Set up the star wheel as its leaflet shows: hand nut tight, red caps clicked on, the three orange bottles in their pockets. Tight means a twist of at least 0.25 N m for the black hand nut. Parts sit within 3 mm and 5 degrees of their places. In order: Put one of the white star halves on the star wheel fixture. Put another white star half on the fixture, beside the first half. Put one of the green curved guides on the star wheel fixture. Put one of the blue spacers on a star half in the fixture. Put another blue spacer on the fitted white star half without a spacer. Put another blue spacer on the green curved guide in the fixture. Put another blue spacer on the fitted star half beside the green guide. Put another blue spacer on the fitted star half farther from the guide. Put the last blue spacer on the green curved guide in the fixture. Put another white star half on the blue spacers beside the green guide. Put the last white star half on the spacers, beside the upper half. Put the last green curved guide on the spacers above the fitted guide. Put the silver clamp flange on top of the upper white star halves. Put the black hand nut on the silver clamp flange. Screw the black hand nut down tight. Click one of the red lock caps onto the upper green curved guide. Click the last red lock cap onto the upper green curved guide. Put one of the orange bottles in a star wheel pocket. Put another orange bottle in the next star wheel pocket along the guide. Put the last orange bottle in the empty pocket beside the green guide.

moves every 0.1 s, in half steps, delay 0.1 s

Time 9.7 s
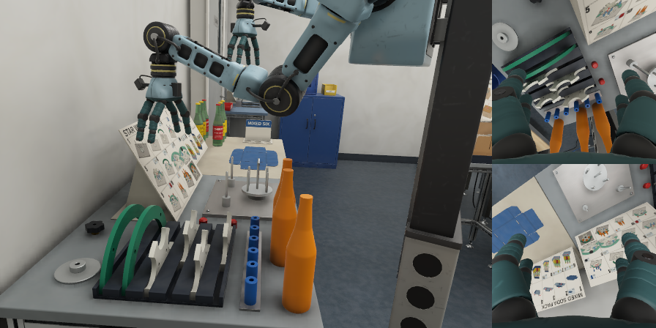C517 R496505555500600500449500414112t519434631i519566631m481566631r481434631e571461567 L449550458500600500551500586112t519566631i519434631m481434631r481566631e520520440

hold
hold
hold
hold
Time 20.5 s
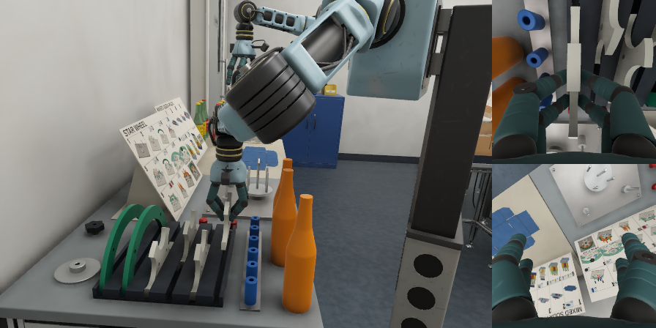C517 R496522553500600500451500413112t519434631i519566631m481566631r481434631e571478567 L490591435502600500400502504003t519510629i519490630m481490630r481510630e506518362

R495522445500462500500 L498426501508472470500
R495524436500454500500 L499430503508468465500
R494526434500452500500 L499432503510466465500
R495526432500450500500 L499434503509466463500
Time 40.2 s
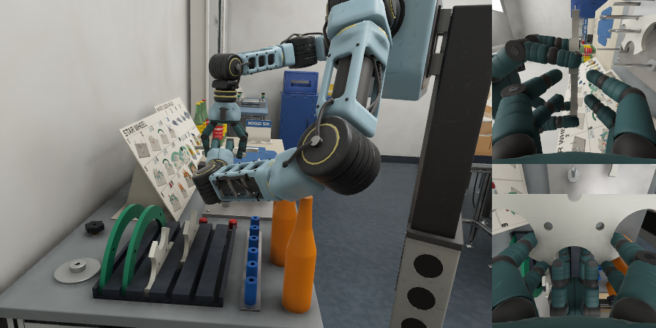C517 R485565474500600498600500495083t520451632i519550632m481543633r481459633e541497526 L485567470506498600500600502028t519522631i519478631m481478631r481522631e532537367

R519504518500484500500t498515501i501475500m501488500r501511500 L480504419485514511500t500499500i500504499m500503499r500497499
R529506530500472500500 L472506436479520516500t500493498i500513496m500513496r500487496
R538510540500462500500t498516501i501474500m501487500r501512500 L467506447472526522500t500497500i500505499m500505499r500495499
R545510545500456500500t498519500i501470499m501485499r501515499 L464506455469528523500t500491498i500513496m500514496r500487496
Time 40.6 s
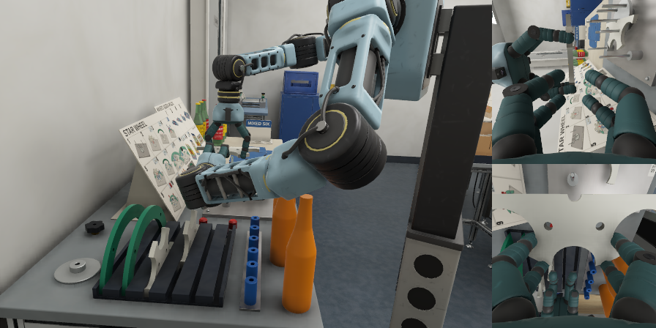C517 R488565477500600498600500505084t520450632i519550632m481543633r481458633e542497529 L482568457514507599494600494018t519519630i519484629m481484629r481517629e531532361

R548512546500454500500t498521500i501467499m501482499r501517499 L462506456467530524500t500502501i500494502m500494502r500505502
R550512545500452500500t498522499i501466497m501481498r501519498 L462506456468530526500t500503501
R550512545502452499500t498520500i501468498m502481498r502518498 L462504456466530527500m500491503e436456499
R550512545502452499500t498519500i502469499m502482499r502517499 L463504458466528527500e441458501
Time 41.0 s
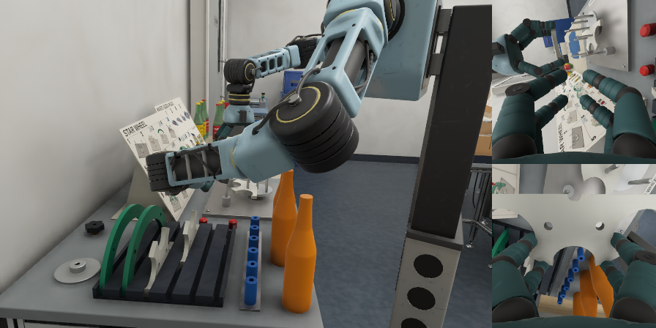C517 R495568484500600498595500531083t520451632i519550632m481542633r481459633e546497539 L476570449528527592478595478020t519519631i519483630m481483630r481517630e521526359

R549512548502452499500t498518500i502471499m502484499r502515499 L463506458469528528500e447462505
R549512548500452500500t498517500i502472499m502486499r502514499 L465506457472528530500
R549512548499452498500i502473499m502487499r502513499 L465506457475530531500
R548512546499452498500t498516500i502474499m502488499r502512499 L467506458477530535500
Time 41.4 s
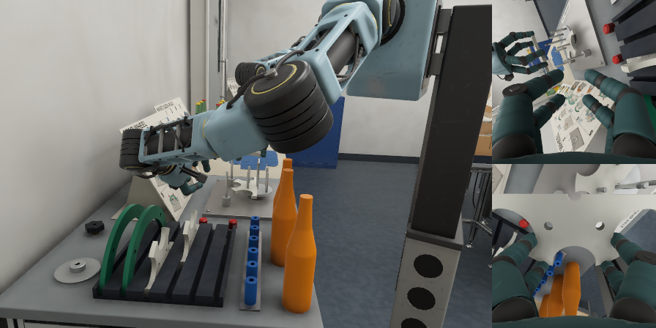C517 R502570492500600499583501556084t520450632i519550632m481542633r481459633e551497547 L470572442536547581459585468024t519520631i519480631m481480631r481520631e512519359

R548512546502452499500i502475500m502488500r502511500 L465506459477530535500
R548512546502452499500t498515501i502475500m502489500r502511500 L467506458477528537500
R548512546502454499500i502476500m502489500r502510500 L465506459479528536500
R548512546500454500500i502476500m502490500r502510500 L467506458479530536500
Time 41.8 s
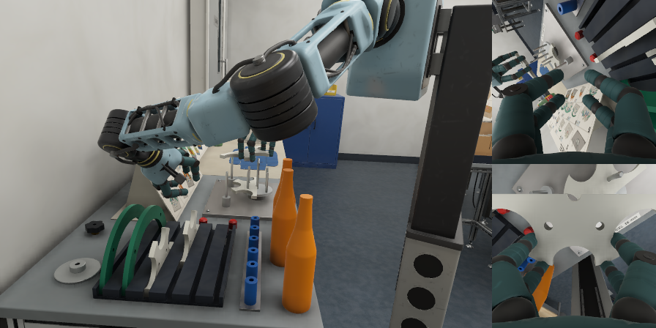C517 R510572499501600499565500576084t519450632i519550632m481543633r481458633e557496555 L464573434537564567438571467024t519520631i519480631m481480631r481520631e507516360

R550512545500452500500t498516501i502474500m502488500r502512500 L465506459479530536500
R549512548500452500500t498519500i502470499m502486499r502514499 L467508458480530538500
R549512548500452500500t498520500i502469499m502484499r502515499 L467508458483528539500
R548514546500452500500i502468499m502484499r502516499 L466506456487528539500
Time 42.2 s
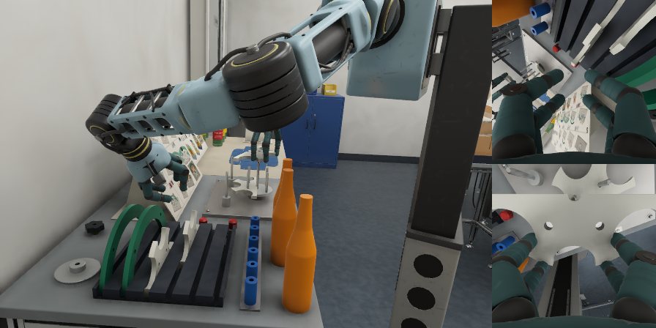C517 R517574507501600499542500591084t519450632i519550632m481543633r481458633e564495561 L458575427533578553420553472024t519520631i519480631m481480631r481520631e505513361

R547512544500454500500t498519500i502471499m502484499r502515499 L468506455490528540500
R547512544500456500500t498518500i502471499m502485499r502514499 L469508457492530541500
R542510538500460500500i502472499m502486499r502514499 L469508457493530543500
R534508531500470500500t498517500i502472499m502486499r502513499 L467508458495530542500
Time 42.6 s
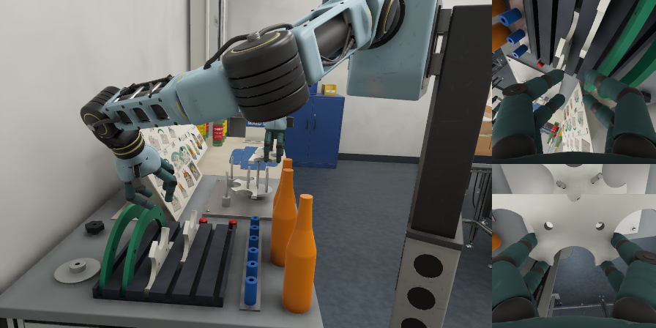C517 R524576514501600499517501599084t519450632i519550632m481542633r481459633e572494567 L452577419523587544407532484024t519520631i519480631m481480631r481520631e504510359

R521504521500480500500i503473499m503487499r503513499 L467508458494528540500
Ri503473499m503487499r503512499 L469508457494528540500
R506500504i503474500m503488500r503512500 L473506462494524536500
Rt498516501i503474500m503488500r503511500 L480504472495518527500
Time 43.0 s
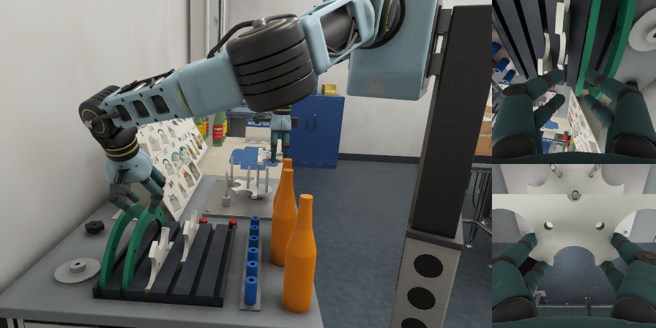C517 R527577518501600499505501600084t519450632i519550632m481543633r481459633e576493569 L446579412509592539401510499024t519520631i519480631m481480631r481520631e506507356

Ri503475500m503489500r503511500 L490502483497512517500
Ri503475500m503488500r503511500
Rt498518500i503471499m503487499r503513499
Rt498520500i503468499m503484499r503515499 L502498499
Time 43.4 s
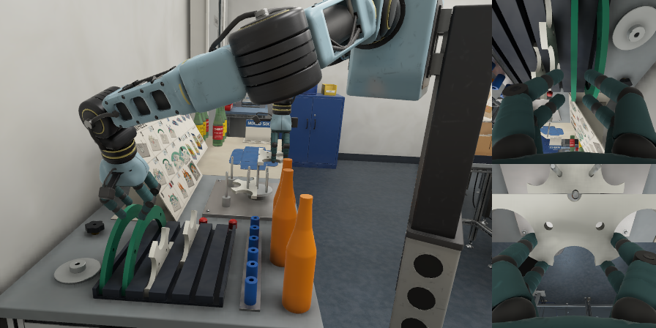C517 R528577518501600499505501600084t519450632i519551632m481543633r481458633e576493569 L443579409503593537400501506024t519520631i519480631m481480631r481520631e506504354

Rt498521500i503467498m503483499r503516499
Rt498519500i503470499m503484499r503516499
R503500501i503471499m503485499r503515499 L504500500
R505508502501500502500t498518500i503471499m503485499r503514499 L504512498501498502500
R508520503i503471499m503485499r503514499 L505526496
R509538500501502502500i503471499m503486499r503513499e493512494 L505548497
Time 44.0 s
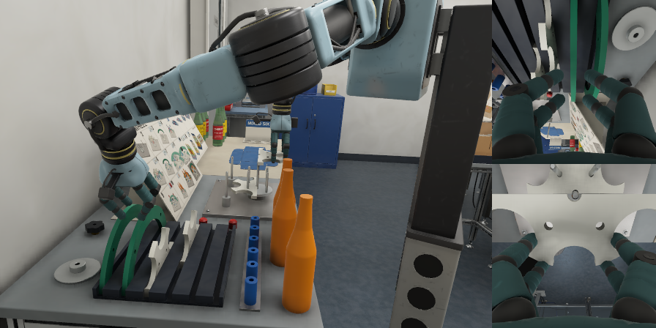C517 R528578518501600499505501600084t519450632i519551632m481543633r481459633e576493569 L443580409502593537400500506024t519520631i519480631m481480631r481520631e507504354

R507554501i503472499m503486499r503513499 L505562502t500496500i500504500m500505500r500496500
R504556500i503472499m503486499r503513499 L504562509
R503552501501500502500i503472499m503486499r503513499 L503550512t500495500i500504500m500505500r500496500
R503548501t498517500i503472499m503487499r503513499 L503532512t500495500i500504500m500505500r500496500
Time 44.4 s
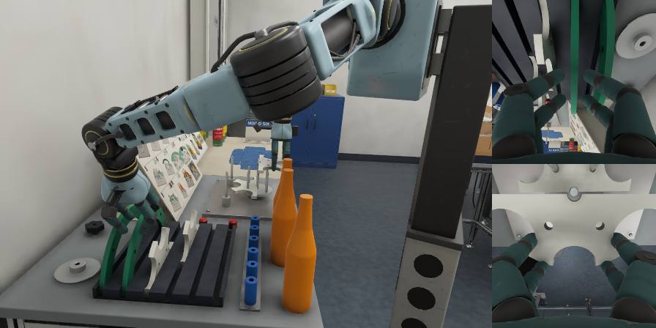C517 R528585518501600500506500600084t519450632i519551632m481543633r481459633e575496568 L444589409502593538400500505019t519517631i519482631m481483631r481517631e507510357

R504554500i503472499m503487499r503512499 Lt500496500i500504500m500505500r500496500
R504564500i503473499m503487499r503512499 Lt500495500i500504500m500505500r500496500
R504574500i503473499m503487499r503512499 Lt500495500i500504500m500505500r500496500
R504572500t498516501i503474500m503488500r503511500 Lt500501500i500504500m500501500r500496500
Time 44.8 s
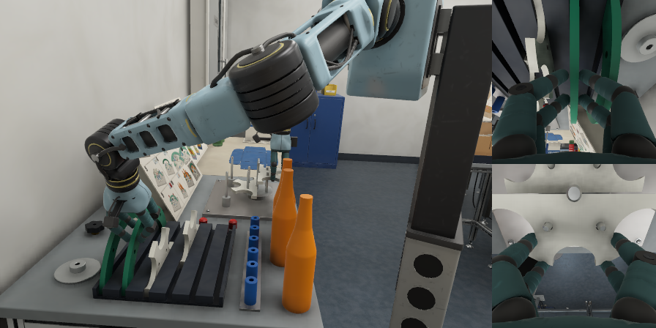C517 R528594518500600500506500600084t519450632i519551632m481543632r481459633e574501566 L444593410502593537400500505010t519513631i519486631m481488631r481513631e507513359

R504560500i503475500m503489500r503510500 Lt500501500i500504500r500496500
R503538501t498515501i504476500m504490500r504509500 Lt500494498i500507497m500510496r500493497
Rt498516501i504474500m504489500r504511500 Lt500483492i500522488m500525487r500478488
Rt498519500i504470499m504486499r504513499 Lt500475486i500533477m500536476r500466477
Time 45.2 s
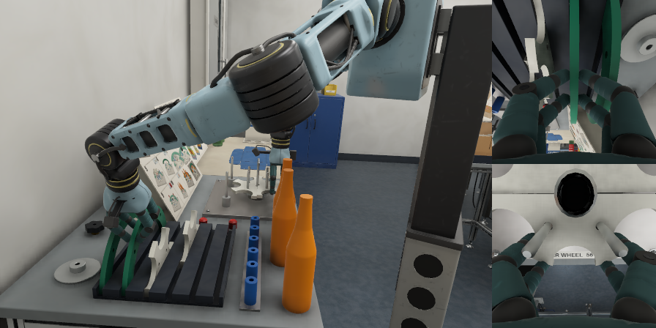C517 R528605518500600500506500600084t519450632i519551632m481543632r481458633e572506563 L444593410502593537400500505007t519512631i519489631m481488632r481511631e507513359

Rt498520500i504468499m504485499r504514499 Lt500474484i500536474m500538472r500464474
Rt498519500i504470499m504485499r504515499 Lt500475485i500535475
Rt498518500i504471499m504486499r504514499 Lm500537473
R504502500t499509501i502485501m502493500r502507500 L503490501
Rt500501500i500499500m500501500r500499500 L503480501
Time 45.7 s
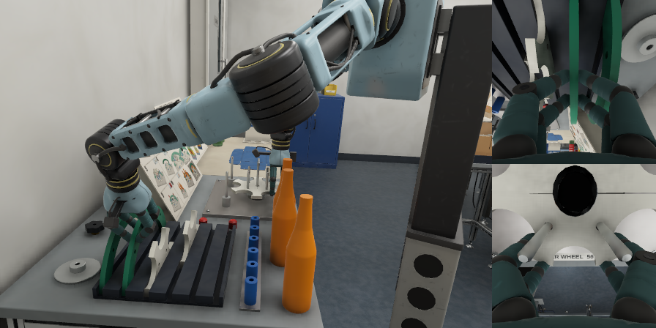C517 R528605518500600500506500600084t519450632i519551632m481543632r481459633e572507563 L444593410502593537400500505003t519509630i519490630m481490631r481510630e507513359

Rt500498500i500502500m500502500r500498500 L504458500
Rt500496500i500504500m500504500r500496500 L506430499
R503500501t500491500i500509500m500514500r500485500 L511402499e496422467
Rt499489500i500511500m500518499r500481499 L521384497
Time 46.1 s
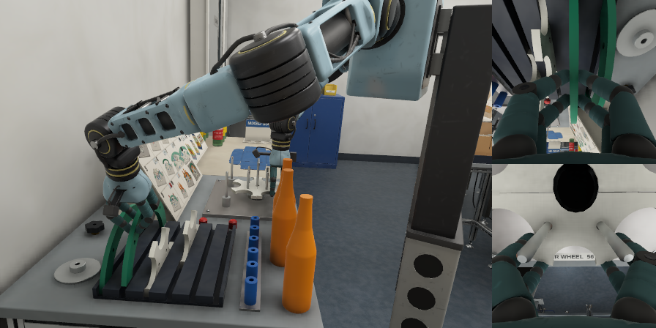C517 R528606518500600500506500600092t519447632i519555632m481546632r481456633e572507563 L444586410501593537400499505003t519509630i519490630m481490631r481510630e507510357

R503500501t499494499i500507499m500514498r500485498 L530376499
R503502501i500500499m500506498r500493498 L540382506500498496500
Rt500502500 L545402517503494488500
R503498501t500501500 L547432531504488476500
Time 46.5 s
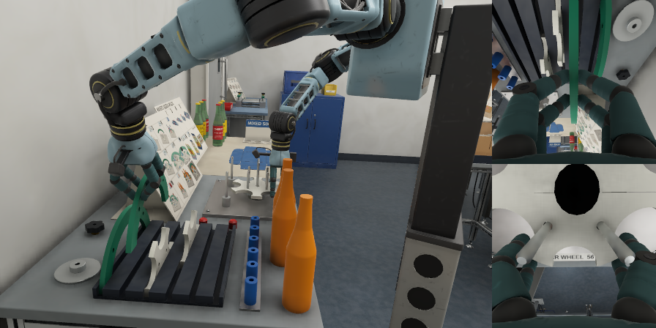C517 R528606518500600500506500600106t519439631i519562631m481560631r481440631e572507563 L448567410501593537400500504003t519509630i519490630m481490631r481510630e506488351

R503490501 L550460541509482467500
R503476501 L549482548514480463500
R502454499 L549492550519478460500
R502424499 L548496553521478459500
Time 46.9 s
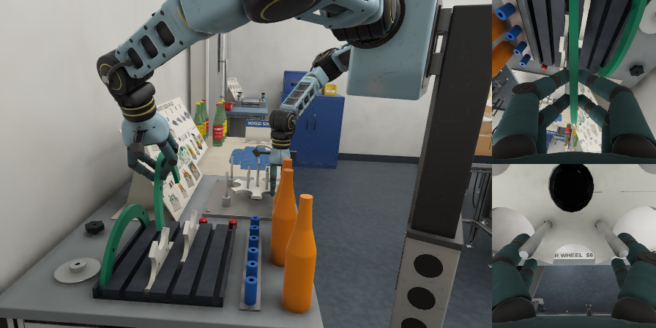C517 R528604518500600500506500600103t519440631i519560631m481560631r481440631e573506563 L455561417513590542402516495003t519509630i519490630m481490631r481510630e505481351

R502400499 L548498553521478459500
R503386501 L549498554521478459500
R494384496499504498500e503442516 L550500556520478462500
R480388485499510498500 L549500554520476462500
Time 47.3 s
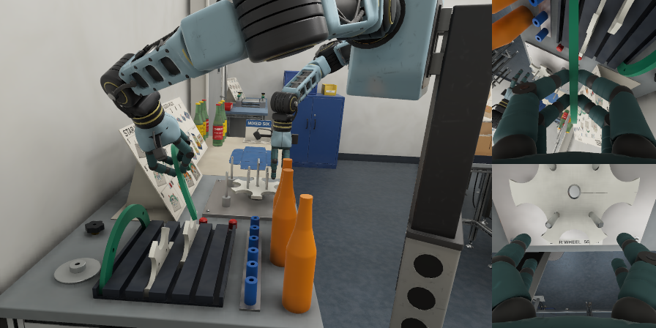C517 R528588518499600500506500600103t519440631i519560631m481560631r481440631e575499567 L463560426526580554409539486003t519509630i519490630m481490631r481510630e507493351

R458400471499520498500t500512500i500488500m500487500r500512500 L549500554522476461500
R434414453499532498500 L548500553521476459500
R414424443499540498500t500512500i500488500m500487500r500512500 L548500553521478459500
R404430436500546500500t500511500i500488500m500488500r500511500 L547500553521478459500
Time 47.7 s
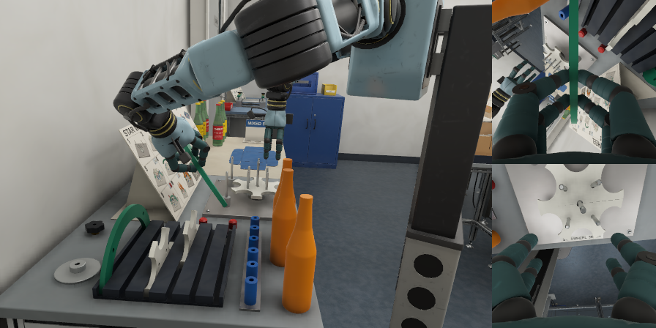C517 R521572513500600500518500598084t519450631i519551631m481550631r481449631e571492567 L471560436534566567423560480003t519509630i519490630m481490631r481510630e508500352

R401432433500548500500t500512500i500488500m500487500r500512500 L547500555522476461500
R403434433500548500500t500512500i500488500m500487500r500512500 L549500554520476462500
R405434432500548500500t500505500i500490500m500495500r500511500 L551500553520476462500
R405432432501548502500t500505500i500495500m500495500r500505500 L551500553519478460500
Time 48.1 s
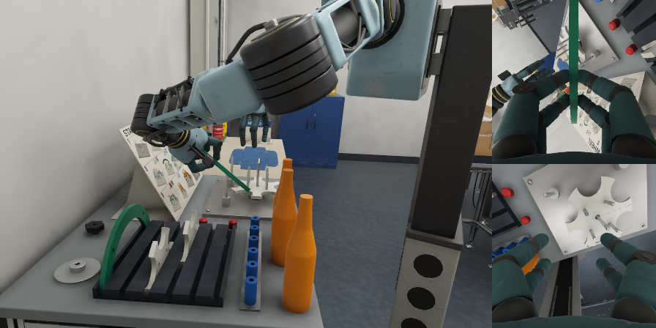C517 R504561502501600500544499590059t519463631i519538631m481537631r481462631e558490557 L478561445537550578441578479003t519509630i519490630m481490631r481510630e511507353

R403432433501548502500t500501500i500499500m500499500r500501500 L549500554521476459500
R401434433499548503500t500507499i500491499m500489499r500508499 L549502554521476459500
R410444438499544503500t500501500i500499500m500499500r500501500 L550502556522476461500e531546510
R422462446499538503500t500507499i500489499m500490499r500511499 L552502555520476462500
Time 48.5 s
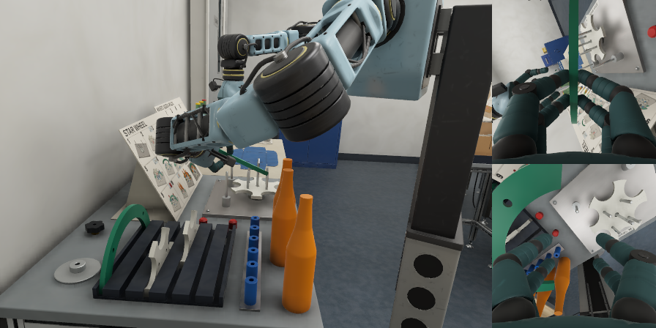C517 R488551491501600500567499575048t519468631i519532631m481532631r481467631e546487542 L486561454535532588463591482003t519509630i519490630m481490631r481510630e515514354

R442492461502528504500t500499500i500502500m500503500r500499500 L552502555520476462500
R465524477500518504500r500498500 L551504553520476462500
R485544491 L548512551523476465500
R497544499 L542526544526476470500
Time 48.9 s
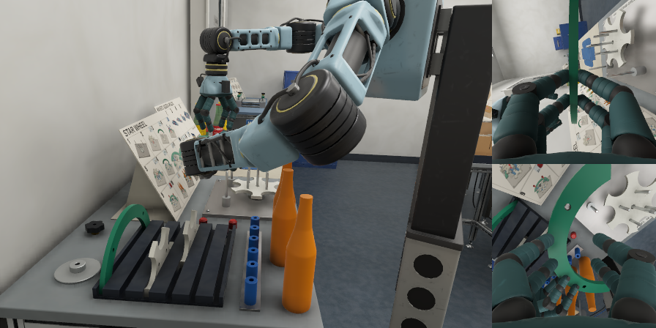C517 R478550484501600500578499563047t519468631i519531631m481532631r481469631e541486529 L493561463528514595485598489003t519509630i519490630m481490631r481510630e521522356

R501534502 L534532535524480476500e571570540
R503518501501500502500 L526530523520484482500e564558539
L517520514515488489500t500477486m500537472r500465475e547540529
L510512507e525522517
